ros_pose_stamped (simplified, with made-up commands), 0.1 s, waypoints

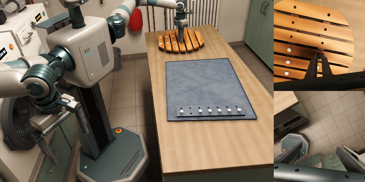R 403 -450 243, 0 0 -100, 0 -100 0, 128. L 235 752 54, 0 -1 -100, 79 -61 1, 14. Base. Camera 901 -672 791, -51 62 -60, 82 56 -12
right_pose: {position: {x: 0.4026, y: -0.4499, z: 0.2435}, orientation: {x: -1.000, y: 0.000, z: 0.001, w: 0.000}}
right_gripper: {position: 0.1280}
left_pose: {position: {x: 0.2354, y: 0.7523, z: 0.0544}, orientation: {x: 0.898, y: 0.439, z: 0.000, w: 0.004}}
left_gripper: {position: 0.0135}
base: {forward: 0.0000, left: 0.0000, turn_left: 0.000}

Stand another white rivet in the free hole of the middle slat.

right_pose: {position: {x: 0.4024, y: -0.4508, z: 0.2431}, orientation: {x: -1.000, y: 0.000, z: 0.001, w: 0.001}}
left_pose: {position: {x: 0.2354, y: 0.7520, z: 0.0548}, orientation: {x: 0.897, y: 0.441, z: 0.002, w: 0.000}}
left_gripper: {position: 0.0000}
base: {forward: 0.0000, left: -0.0003, turn_left: -0.001}
